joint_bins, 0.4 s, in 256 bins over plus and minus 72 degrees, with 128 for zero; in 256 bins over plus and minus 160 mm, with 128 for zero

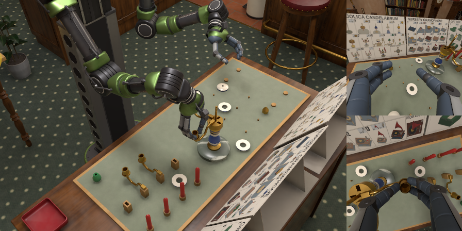R joints -4 28 93 34 -98 109, 662 -134 209, 22 -8 -97, -15 -99 5, 15, tips 0 -17 145, 12 14 147, -12 16 147. L joints 30 -10 124 72 -96 41, 520 251 236, 88 -23 -42, -25 -97 0, 50, tips 0 34 146, 12 -33 146, -12 -34 147. Torso joints 718. Base. Camera 1182 -725 1112, -50 48 -72, 72 70 -4

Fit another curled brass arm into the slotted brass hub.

128 128 128 128 128 128 37 128 126 128 128 130 128 128 129 128 128 128 128 128 128 128 102 128 128 128 128 128 128 128 128 128 128 128 128 128
